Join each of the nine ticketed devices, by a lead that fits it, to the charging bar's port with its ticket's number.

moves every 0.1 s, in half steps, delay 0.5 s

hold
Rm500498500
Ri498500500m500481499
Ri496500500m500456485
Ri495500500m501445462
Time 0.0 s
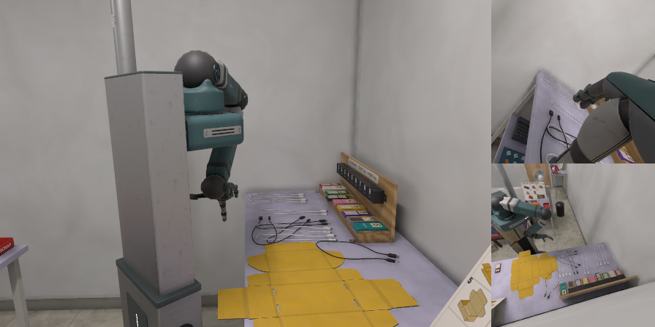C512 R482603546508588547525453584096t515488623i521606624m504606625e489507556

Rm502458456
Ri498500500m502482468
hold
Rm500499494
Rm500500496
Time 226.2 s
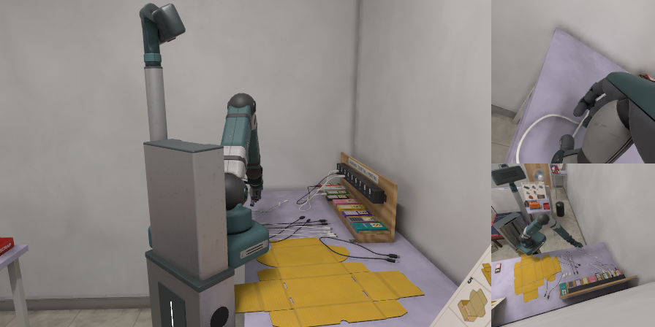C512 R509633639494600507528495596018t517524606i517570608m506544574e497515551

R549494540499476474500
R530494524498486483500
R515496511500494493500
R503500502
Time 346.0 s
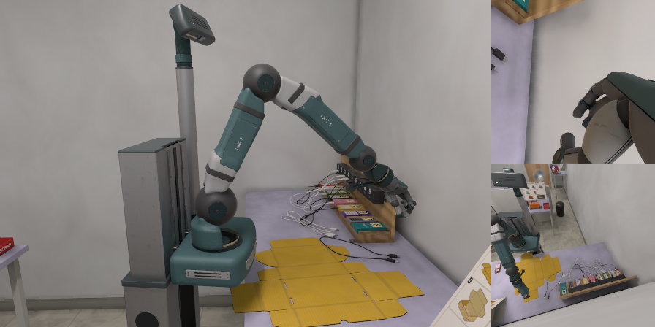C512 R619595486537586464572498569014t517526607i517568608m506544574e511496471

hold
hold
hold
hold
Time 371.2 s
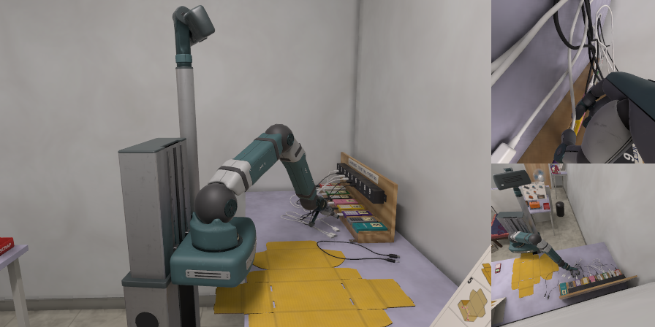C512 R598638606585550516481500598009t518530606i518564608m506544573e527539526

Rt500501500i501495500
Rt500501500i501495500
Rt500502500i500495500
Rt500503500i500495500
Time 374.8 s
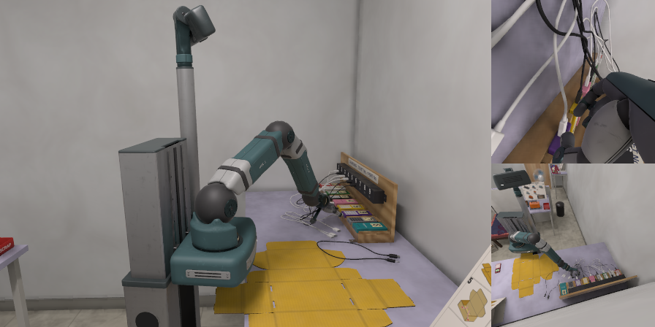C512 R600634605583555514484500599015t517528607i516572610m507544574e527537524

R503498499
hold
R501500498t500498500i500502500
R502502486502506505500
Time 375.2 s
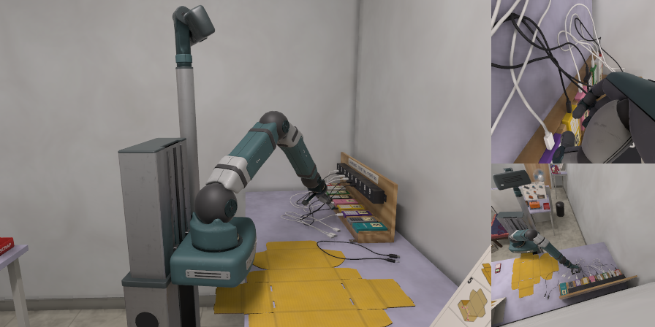C512 R592628606565576504494500600012t518528606i517567609m507544574e522529522

R507506468503516514500
R509512445505526524500
R511518425508536533500
R512518414511544537500
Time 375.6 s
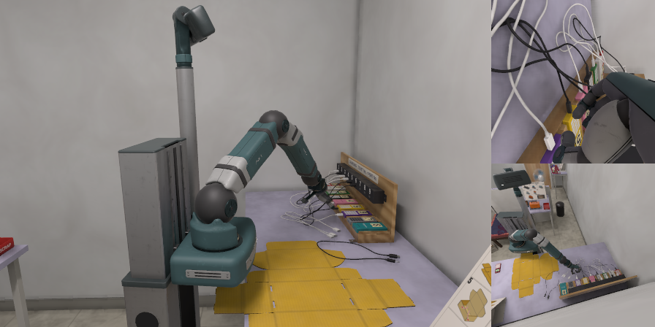C512 R592627606564577503495500600012t517528606i517566608m507544574e522528522

R510518411511546537500
R508520412509546536500
R506520418510546534500
R504516432508538527500
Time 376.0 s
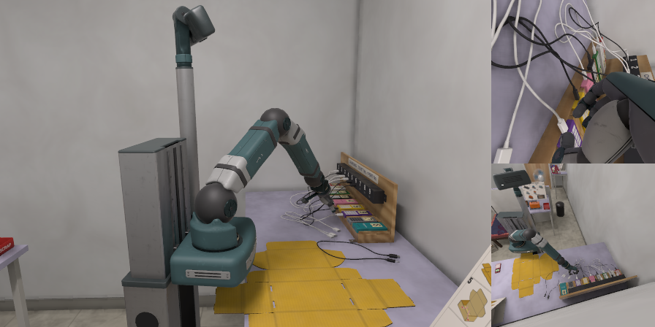C512 R593630597553585498510497599014t517527606i517568608m507544574e523526519

R503510451505528519500
R501506472502516512500
hold
hold
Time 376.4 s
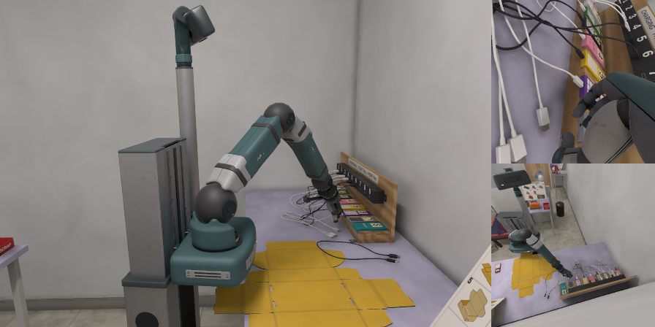C512 R594634578526596491544496590014t517527606i517568608m507544574e526522512

hold
R500514494504510506500
R497532490510522513500
R496544490514528514500
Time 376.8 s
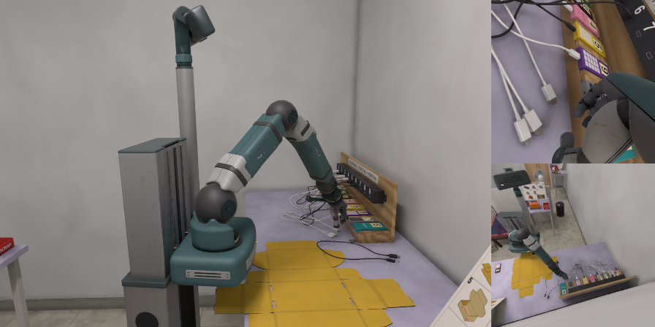C512 R593637570513599491560500580014t517527606i517568608m507544574e527520509

R496546490514528514500
R496538494509518510500
R495528502
R491516511500498500500
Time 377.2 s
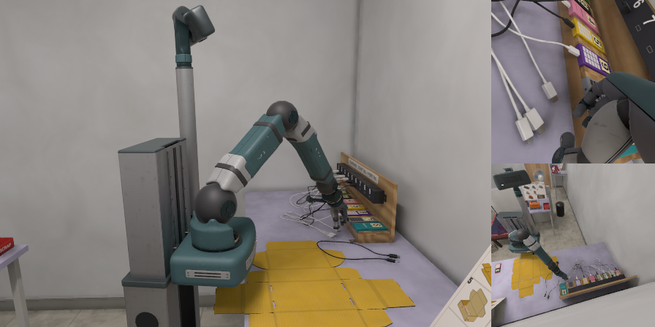C512 R593639569509599493564500577014t517527606i517568608m507544574e528520509

R489504517501496498500
R486500518500494500500
R483502519
R483502519500496500500
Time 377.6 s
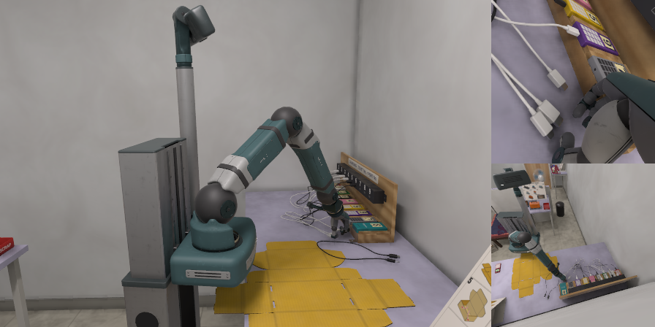C512 R592647568500600500575500566014t517527606i517568608m507544574e531525510

R486500518500496500500
R492500510t500499500
hold
hold
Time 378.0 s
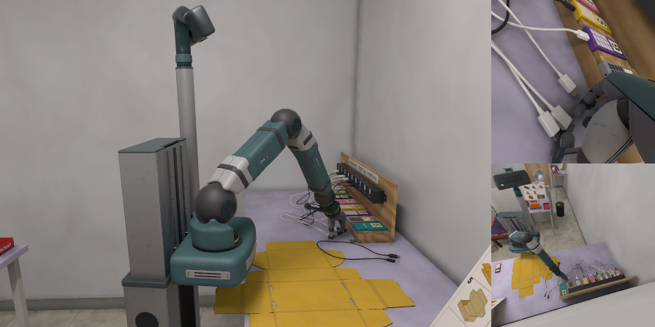C512 R589649571500600499573500568014t517527606i517568608m507544574e531527512

hold
Rt500505500i500495500
hold
R500500500i500495500
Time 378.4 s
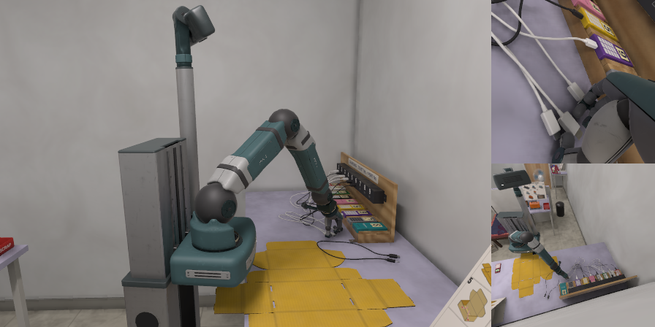C512 R587649574500600500572500570015t517526606i517568608m507544574e529527514

Ri500495500
Rt500501500i500495500
Rt500502500i500495500
R500500500t500501498i500497498m500500499
Rt501506496i501494496m500500497
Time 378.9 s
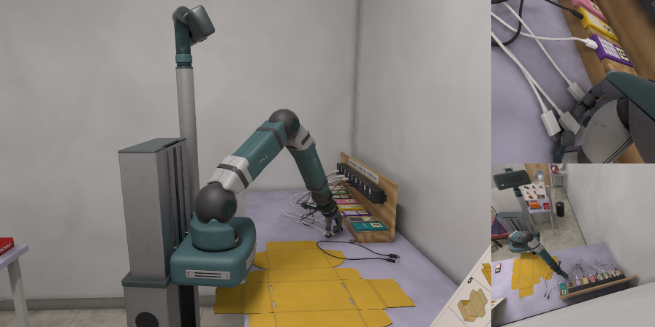C512 R587649574500600500572500570009t517530607i518564608m507544574e529527514

Rt501511494i502490494
Ri502491495m500500497
Rt501512495i502488494m500500497
Rm500500497
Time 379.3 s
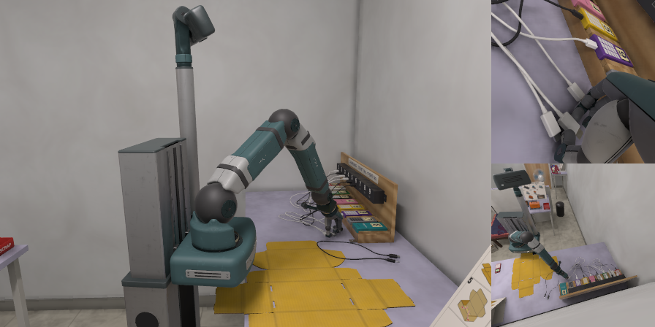C512 R587649574500600500572500570006t517531607i518560608m507544574e529527514

Rm500500497
hold
Rm500500497
R504500500497494497500
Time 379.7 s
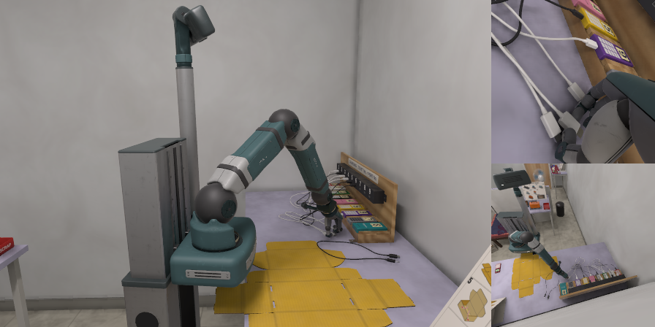C512 R587649574500600500572500570005t518532606i518560607m507544571e529527514

R510500496491482490500m500500497
R516500493486470481500
R516500492483460473500
R516500492481454468500m500501498
R514502493482454465500
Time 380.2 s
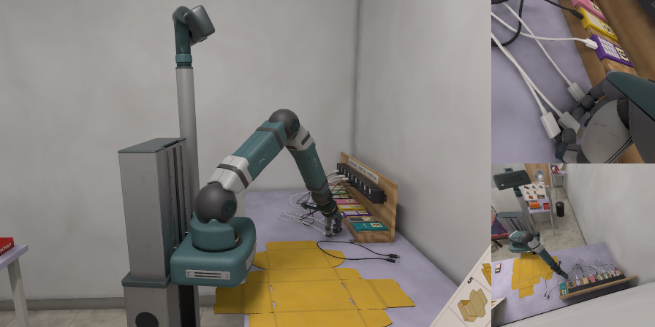C512 R587649574500600500572500570005t518532607i518560608m507544567e529527514

R511502494484456461500
R509502495484458459500
R509502495488460456500
R507502494491464453500
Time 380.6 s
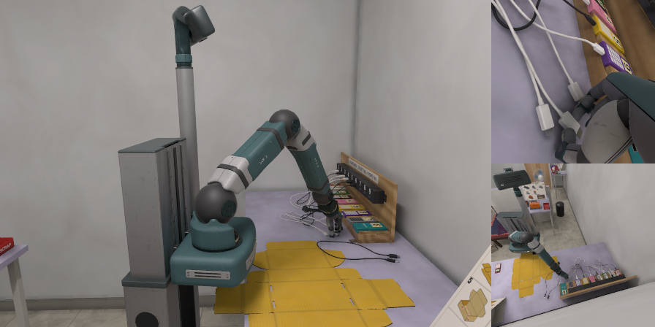C512 R590649573514599491556499583005t518532607i518560608m507544564e530527514

R503504497493470454500
R501504498495476459500
R498502499499484471500
R500502500500492485500
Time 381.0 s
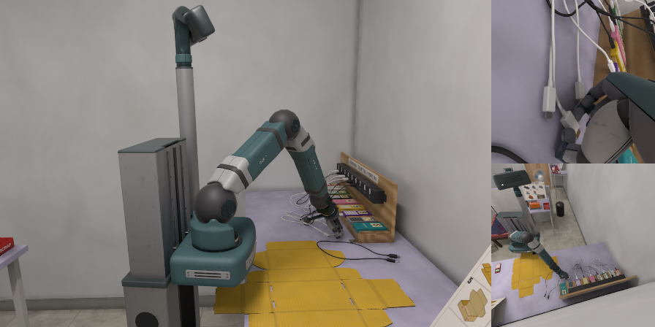C512 R594648572545589489526499597005t518532607i518560608m507545563e530527514

R500502500
hold
hold
Rt500506497i501493497
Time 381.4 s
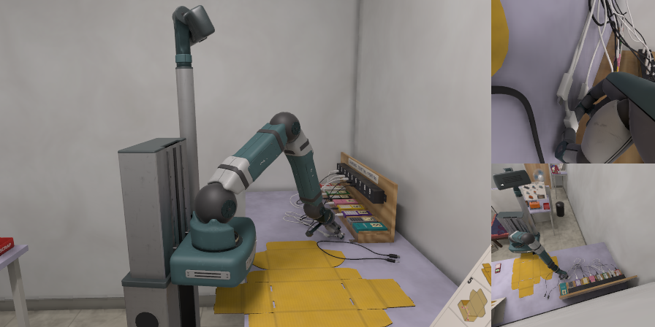C512 R596647571572569497503501600005t518532607i518560608m507545563e530530515

Rt500501500i500499500
Rt500498500i500502500
hold
hold
hold
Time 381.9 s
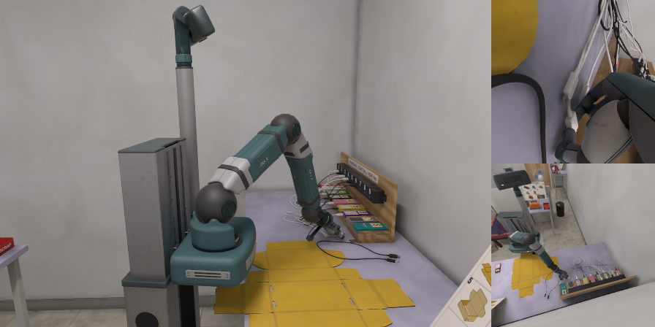C512 R596647572577564500499501600005t518532607i518560608m507545563e531531516

hold
R496502500
R492502499t501499500
R491502501
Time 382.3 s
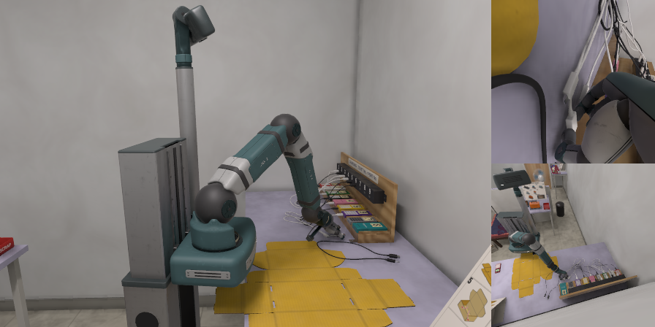C512 R596647571577564500500501600007t518531606i518562608m507545563e531531516

R494502500
R496502498500500500500
hold
R498502499t501500501
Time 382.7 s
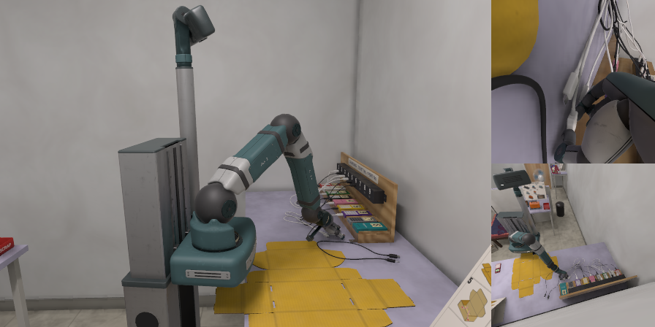C512 R596647572577564500500501600008t517530606i518562608m507545563e531531516

hold
Rt500505500i500495500m499499512
R500500500
Rt500502500i500499500
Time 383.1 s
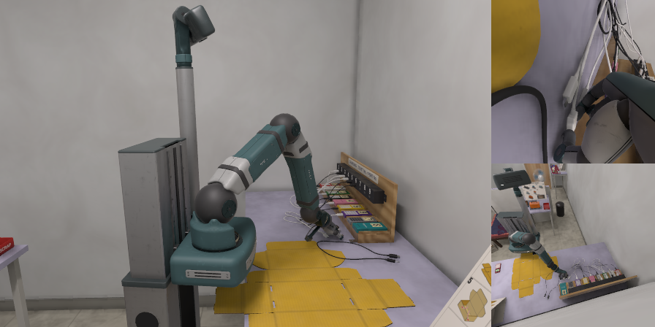C512 R594647572577564500499500600009t518530606i518562608m507545563e530530516

Rt501507496i501494496m500500501
R501500498t502514492i503488492m500500497
Rt502515492i503486491
Rt502510495i502490495m500500497
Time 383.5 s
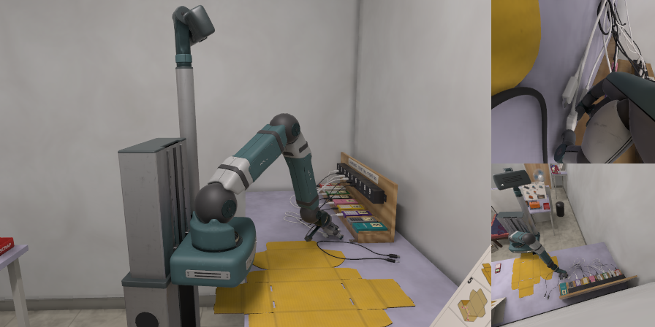C512 R594647572577564500499501600008t517530607i518562608m507544565e530530516

Rt501506497i500494497m500500499
Rt500501500i500499500m500500501
Rt500498500i500502500m500500502
Rt500496501i500503500
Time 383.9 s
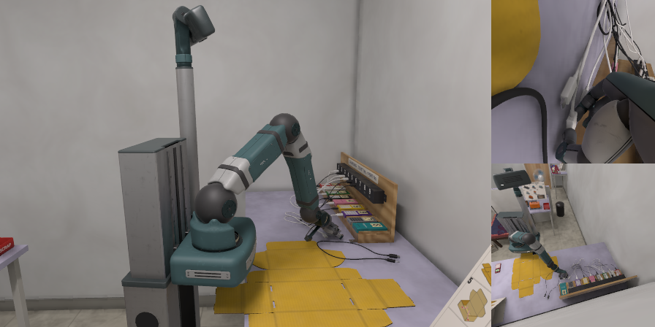C512 R594647572577564500499501600005t517532606i518560608m506543572e530530516

hold
Rt500498500
R498500499
R496500500t500500499
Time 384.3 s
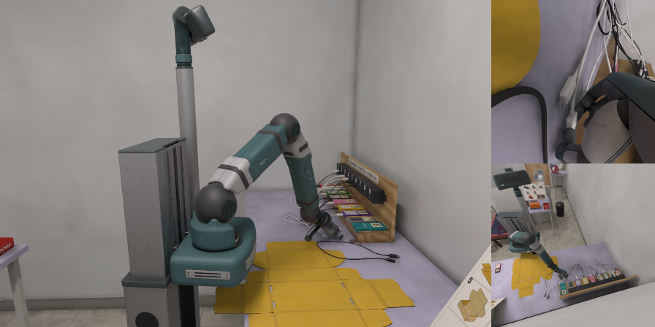C512 R594647572577564500499501600005t518532606i519560608m506543570e530530516

R493502501
R494502500500498500500
R494502500
hold
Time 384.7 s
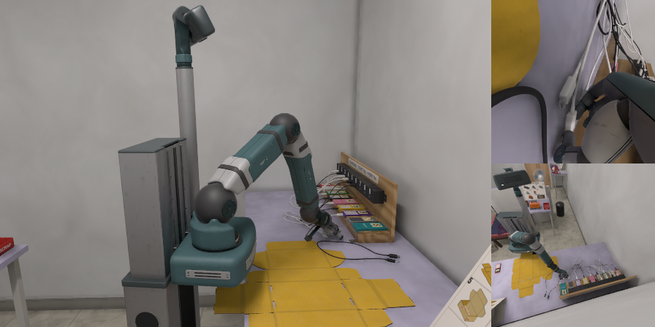C512 R594647572577564500499501600010t517529607i519563608m506543572e530530516

hold
hold
Rt500505500i500496500m500500502
R501500498
